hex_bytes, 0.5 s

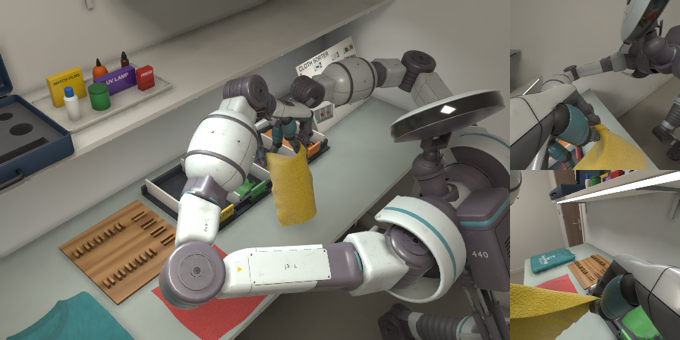R 50 887 1136, -5 82 -57, -100 -5 2, 0, tips 19 50 153, 30 60 154, 6 58 153. L 138 755 1038, 20 98 5, -77 18 -61, 0, tips 19 -53 153, 32 -63 154, 5 -65 156. Base. Camera 1131, 1 63 78, 100 -2 0

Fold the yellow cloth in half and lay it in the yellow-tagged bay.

6E66AC6A88605A3605FFA8008008008008008008008008008595EF9217D081878BFFF800800800800800800800800800800800800
